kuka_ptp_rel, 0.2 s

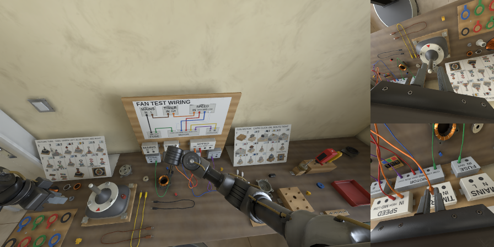R joints 32 0 -53 91 -17 -90 71, 557 27 230, 55 2 -84, 0 100 2, 11. L joints 110 89 -114 138 -76 -7 110, 326 450 352, 17 -10 -98, 47 88 0, 28. Torso joints 921. Base. Camera 134 -5 864, 74 -6 -67, -7 -100 0

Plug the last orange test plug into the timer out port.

R: PTP_REL {A1 2.00, A2 -0.90, A3 0.46, A4 -4.49, A5 -0.06, A6 2.44, A7 -1.16}
R: GRIP(0.0)
L: PTP_REL {A1 0.01, A2 0.08, A3 0.01, A4 0.02, A5 -0.02, A6 0.00, A7 -0.06}
